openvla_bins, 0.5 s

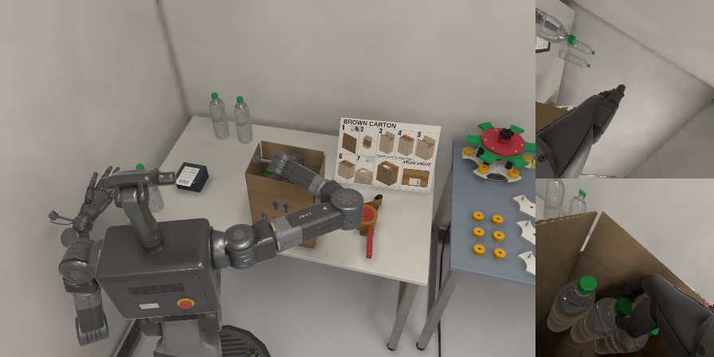R 87 -18 1675, 11 59 80, 32 -78 54, 18, tips 14 29 124, 24 63 125, 6 59 125, -10 43 56, -22 42 51. L -564 2 1443, 41 -72 -56, -24 51 -83, 29, tips 56 -104 74, 26 -141 100, 4 -154 102, -18 -145 97, -40 -123 85. Base. Camera 2228, -7 -68 -73

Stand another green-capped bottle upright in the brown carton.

129 137 137 128 128 128 8 129 128 128 128 128 128 128 128 128 128 128 128 128 128 128 128 128 128 128 128 128 76 128 128 128 128 128 128 128 128 128 128 128 128 128 128 128 128 128 128
